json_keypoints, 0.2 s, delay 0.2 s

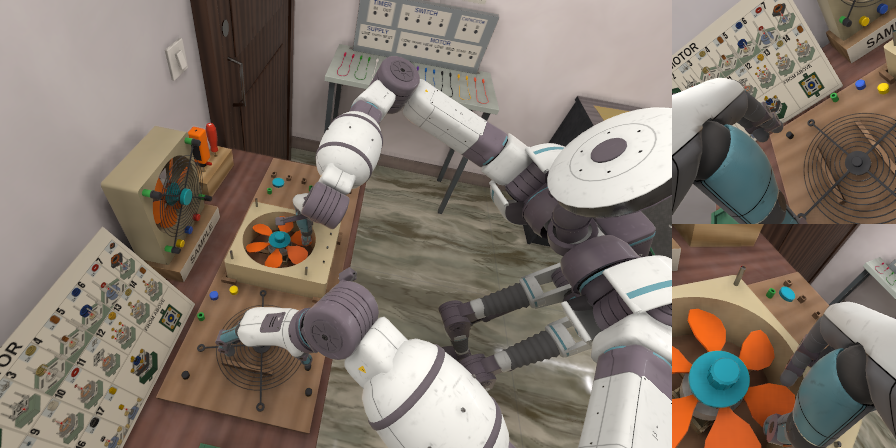R 750 -203 920, -2 0 -100, 5 -100 0, 21, tips 21 29 153, 23 87 155, 8 54 92. L 863 164 1017, 0 0 -100, -94 34 0, 119, tips 22 14 152, 30 -130 154, 6 -130 154. Base. Camera 860 443 1697, -20 -64 -74, -98 17 11
{"right": {"points": [752.0, -203.0, 1039.9, 749.0, -183.0, 919.9, 751.0, -223.8, 920.0], "thumb": [21.5, 29.5, 153.4], "index": [22.7, 86.9, 154.7], "middle": [8.2, 54.5, 92.5]}, "left": {"points": [862.5, 163.8, 1137.4, 797.8, 188.0, 1017.2, 928.3, 140.1, 1017.7], "thumb": [21.5, 13.6, 151.9], "index": [29.9, -129.7, 153.6], "middle": [5.8, -130.2, 154.5]}, "base": [0.0, 0.0, 0.000]}

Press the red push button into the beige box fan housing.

{"right": {"points": [755.6, -230.7, 1086.8, 753.1, -215.2, 966.8, 759.2, -245.3, 966.8], "thumb": [22.5, 38.6, 151.4], "index": [23.7, 78.8, 152.7], "middle": [8.2, 54.5, 90.5]}}
